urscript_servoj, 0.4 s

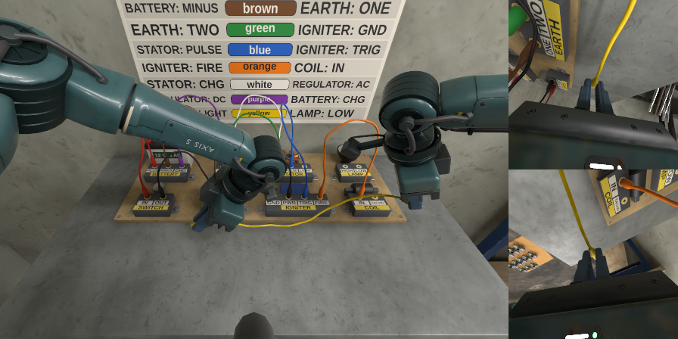R joints 118 48 -118 117 -91 99 -12, 411 -287 147, 5 -44 -90, 97 -21 16, 10. L joints 107 4 -124 92 -79 96 -4, 422 111 66, 1 62 -79, -99 -7 -7, 10. Torso joints 350. Base. Head 0 40. Camera 114 0 467, 76 0 -64, 0 -100 0
servoj([2.0561, 0.8337, -2.0540, 2.0394, -1.5810, 1.7203, -0.2171]) # right
rq_move(232) # right
servoj([1.8617, 0.0617, -2.1594, 1.6139, -1.3875, 1.6681, -0.0679]) # left
rq_move(232) # left
set_torso([0.350])
set_base([0.000, 0.000, 0.0000])
set_head([-0.0009, 0.7006])

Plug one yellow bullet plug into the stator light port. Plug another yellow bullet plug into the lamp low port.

servoj([2.1046, 0.9193, -1.9791, 1.9977, -1.5252, 1.6860, -0.2286]) # right
rq_move(255) # right
servoj([2.0402, 0.1581, -2.0051, 1.6178, -1.2837, 1.7188, 0.0008]) # left
rq_move(255) # left
set_base([0.000, 0.000, -0.0004])
